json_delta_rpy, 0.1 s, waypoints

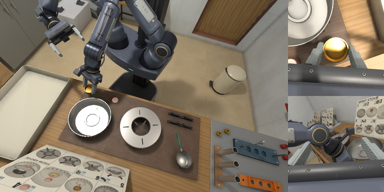R 412 -120 288, 28 96 -7, 91 -29 -29, 110. L 463 -21 88, 37 -4 -93, -11 -99 0, 53. Base. Camera 687 372 759, -47 -16 -87, -53 84 13

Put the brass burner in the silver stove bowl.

{"right": {"position": {"x": 0.4, "y": -0.4, "z": -0.5}, "rotation": {"roll": -0.1, "pitch": 0.0, "yaw": 0.0}}, "left": {"position": {"x": 25.9, "y": 27.2, "z": 23.0}, "rotation": {"roll": 0.1, "pitch": -0.1, "yaw": -0.3}, "grip": 0.40}, "base": {"forward": 0.0, "left": -0.3, "turn_left": 0.0}}
